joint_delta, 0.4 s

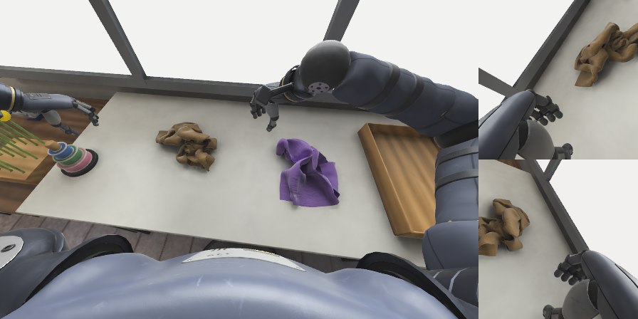R joints 84 38 -72 123 66 -80 49, 466 -45 199, 0 0 -100, 82 57 0, 47, tips 15 17 124, 21 78 125, 4 80 125, -12 80 122, -27 82 109. L joints 55 94 -56 87 119 -62 -49, 455 533 148, 0 0 -100, -81 59 0, 44, tips 15 -19 124, 21 -77 126, 4 -80 125, -12 -80 122, -27 -82 109. Torso joints 618. Base. Head 3 58. Camera 119 4 535, 53 3 -85, 6 -100 0

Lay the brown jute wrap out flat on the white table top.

R467440458468503591375502t500498500i500501501m500500501r500500500l500500500 L509401516472480429408506t500505500i500498500m500501500r500500500l500500500 T497 B500500500
